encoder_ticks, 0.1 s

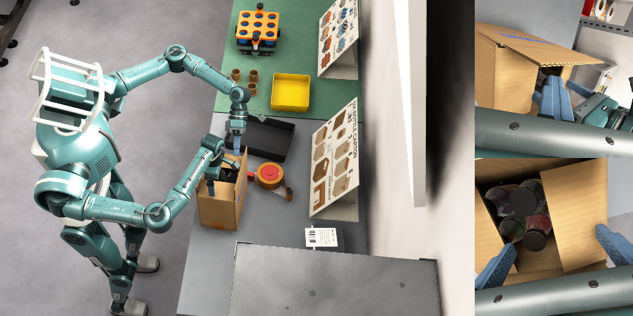R joints 84 7 -76 75 81 -102 69, 492 12 1090, -1 -1 -100, -5 -100 1, 109. L joints 95 39 -96 74 137 -64 22, 560 102 1144, 0 -74 -67, -3 -67 74, 0. Torso joints 497. Base. Camera 727 -1040 2703, -8 58 -81, 99 12 -2
3002,2129,1182,2907,2966,888,2837,109,3126,2497,958,2895,3606,1325,2300,0,497,0,0,2048

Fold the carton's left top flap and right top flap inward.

3000,2124,1180,2899,2968,890,2829,110,3158,2483,961,2872,3582,1374,2333,0,498,0,0,2048
